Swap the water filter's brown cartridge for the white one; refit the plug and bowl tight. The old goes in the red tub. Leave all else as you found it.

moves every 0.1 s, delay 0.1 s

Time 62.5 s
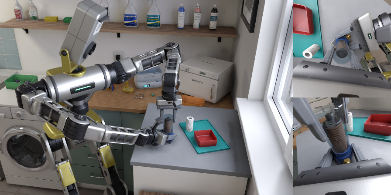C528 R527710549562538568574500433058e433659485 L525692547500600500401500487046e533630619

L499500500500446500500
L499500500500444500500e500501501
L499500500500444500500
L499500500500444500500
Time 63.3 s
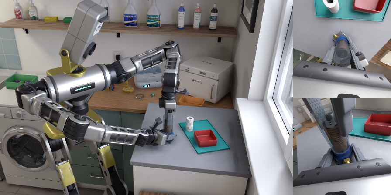C528 R527710549562538568574499433058e433659485 L525692547500600500516500401046e533628619

L499500500500444500500
L499500500500444501500
L499500500500444501500
L499500500500444501500
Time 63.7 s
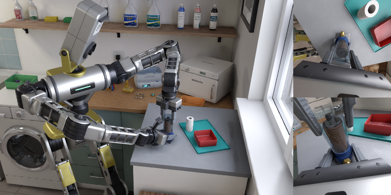C528 R527710549562539568574500433058e433658485 L525692548500600500583500444046e533627619

L499500500500444500500e500499499
L499500500500444500500
L499500500500444501500
L500500500500444501500
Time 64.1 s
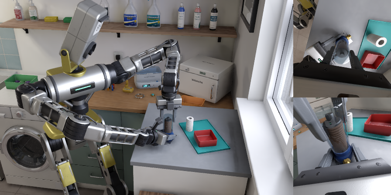C528 R527710549562539568574500433058e433659485 L525692548501600500598499522046e532625618

L499500500500444501500
L499500500500444500500
L499499500500444500500e499497500
L500499500500444501500
